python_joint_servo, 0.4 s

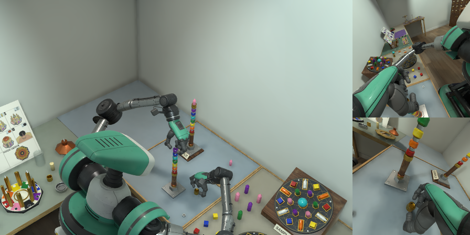R joints 84 48 -65 99 104 -73 -32, 512 -92 783, -20 3 -98, 18 98 0, 22, tips 16 21 106, 17 73 108, 7 44 74, -10 40 66, -21 39 60. L joints 124 31 -69 94 130 -83 -4, 413 -25 1062, -32 -3 -95, -10 100 0, 16, tips 17 -25 106, 17 -69 107, 6 -43 73, -10 -40 66, -21 -39 59. Torso joints 109. Base. Camera -437 -871 2257, 55 54 -64, 72 -69 4
right.servo_j([1.471, 0.834, -1.136, 1.728, 1.812, -1.277, -0.550])
right.gripper.move(0.022)
right.move_thumb(0.016, 0.021, 0.106)
right.move_index(0.017, 0.073, 0.108)
right.move_middle(0.007, 0.044, 0.074)
right.move_ring(-0.010, 0.040, 0.066)
right.move_little(-0.021, 0.039, 0.060)
left.servo_j([2.159, 0.540, -1.207, 1.644, 2.277, -1.452, -0.071])
left.gripper.move(0.016)
left.move_thumb(0.017, -0.025, 0.106)
left.move_index(0.017, -0.069, 0.107)
left.move_middle(0.006, -0.043, 0.073)
left.move_ring(-0.010, -0.040, 0.066)
left.move_little(-0.021, -0.039, 0.059)
torso.move(0.109)
base.move(0.000, 0.000, 0.000)

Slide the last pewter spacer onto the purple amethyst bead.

right.servo_j([1.469, 0.834, -1.137, 1.727, 1.812, -1.276, -0.551])
right.move_index(0.016, 0.073, 0.108)
right.move_ring(-0.010, 0.041, 0.066)
left.servo_j([2.095, 0.643, -1.277, 1.983, 2.125, -1.206, 0.164])
left.gripper.move(0.015)
left.move_thumb(0.017, -0.025, 0.107)
left.move_index(0.017, -0.068, 0.108)
left.move_middle(0.006, -0.043, 0.074)
left.move_little(-0.021, -0.039, 0.058)
torso.move(0.110)
